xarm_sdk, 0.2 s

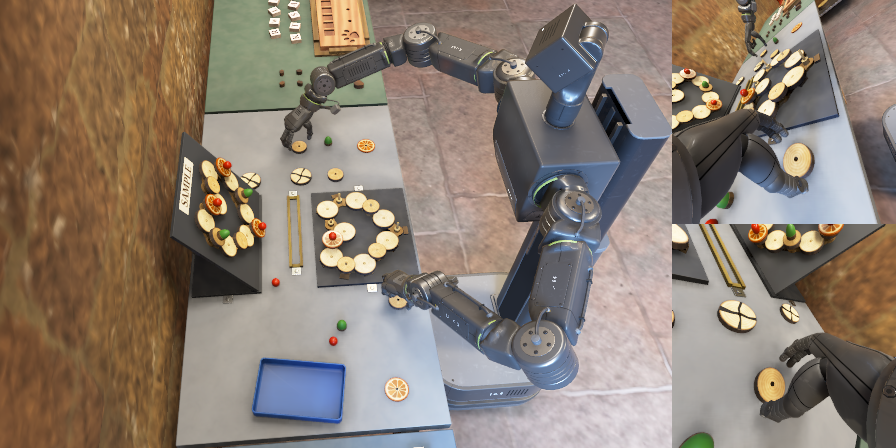R 611 -369 32, 0 0 -100, 86 50 0, 59, tips 13 3 104, 20 74 105, 5 75 105, -8 34 56, -18 32 50. L 384 181 32, 0 0 -100, -51 86 0, 59, tips 13 -3 105, 20 -75 105, 6 -75 106, -8 -33 56, -18 -33 50. Base. Camera 598 868 1259, -5 -60 -80, -100 7 1
right.set_servo_cartesian([611.0, -369.5, 31.6, 179.8, 0.2, 120.2])
right.set_gripper_position(618)
right.move_thumb(12.7, 3.3, 104.4)
right.move_index(20.2, 74.4, 105.3)
right.move_middle(5.1, 74.7, 105.2)
right.move_ring(-8.2, 33.6, 55.6)
right.move_little(-17.6, 32.5, 49.9)
left.set_servo_cartesian([383.6, 180.8, 31.7, -179.9, 0.0, -149.4])
left.set_gripper_position(627)
left.move_thumb(13.0, -3.1, 104.7)
left.move_index(20.2, -75.2, 105.5)
left.move_middle(5.6, -75.2, 105.6)
left.move_ring(-8.3, -33.5, 55.9)
left.move_little(-18.0, -33.0, 50.1)
base.move(0.0, 0.0, 0.0)

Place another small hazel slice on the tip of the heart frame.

right.set_servo_cartesian([611.1, -369.4, 31.6, 179.8, 0.1, 120.2])
right.move_thumb(12.7, 3.2, 104.4)
right.move_index(20.2, 74.6, 105.2)
right.move_middle(5.0, 74.6, 105.2)
right.move_ring(-8.2, 33.7, 55.6)
right.move_little(-17.4, 32.4, 49.9)
left.set_servo_cartesian([382.6, 180.8, 24.3, -179.9, 0.0, -149.4])
left.set_gripper_position(579)
left.move_thumb(13.0, -7.1, 104.7)
left.move_index(20.2, -71.2, 105.5)
left.move_middle(5.6, -70.2, 105.6)
left.move_ring(-8.3, -33.4, 55.9)
left.move_little(-17.8, -33.0, 50.2)
